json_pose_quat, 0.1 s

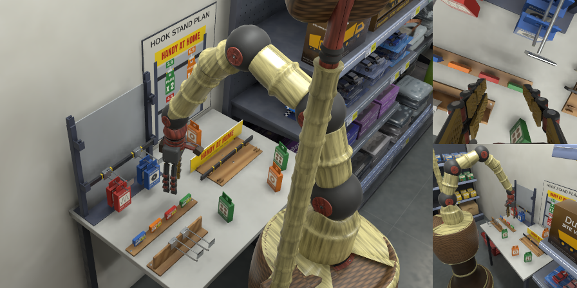R 562 155 151, 1 0 -100, 66 -75 1, 59. Camera -554 788 1447, 61 -44 -66, -54 -84 6
{"arm": {"position": [0.562, 0.155, 0.151], "rotation": [0.001, 0.935, 0.355, 0.007], "gripper": 0.059}}

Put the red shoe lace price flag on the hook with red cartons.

{"arm": {"position": [0.545, 0.156, 0.149], "rotation": [0.004, 0.884, 0.467, 0.008], "gripper": 0.029}}
